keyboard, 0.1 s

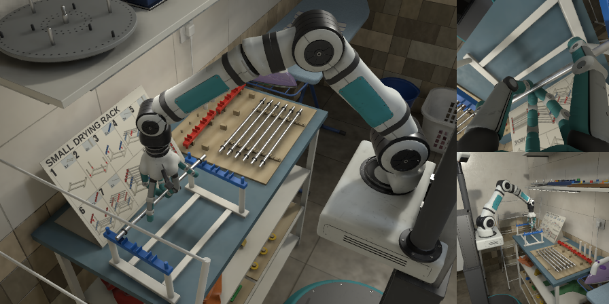R -176 892 838, 0 100 0, -83 0 55, 7, tips 0 -13 146, 90 -29 145, 6 9 146, -7 9 146, -98 -32 141. Base. Camera 1921, 0 67 75, 100 0 0

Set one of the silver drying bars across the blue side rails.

> f2 w1 x7
